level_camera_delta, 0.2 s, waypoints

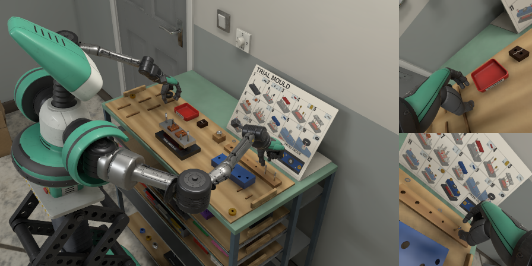R 248 1032 1183, 1 100 1, 74 -2 68, 9, tips 15 29 124, 16 64 125, 7 43 74, -10 40 66, -21 39 60. L -125 1052 1625, 0 100 0, -80 0 -60, 38, tips 15 -20 125, 24 -73 125, 6 -73 125, -10 -40 66, -22 -39 59. Base. Camera 1121, 0 61 79, 100 0 0

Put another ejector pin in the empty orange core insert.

R502500499500500499501t500500500i500501500m500500500r500500500l499500499 L500500501500501500499t500500500i500500499m499500500r500500500l500500499 B500500500
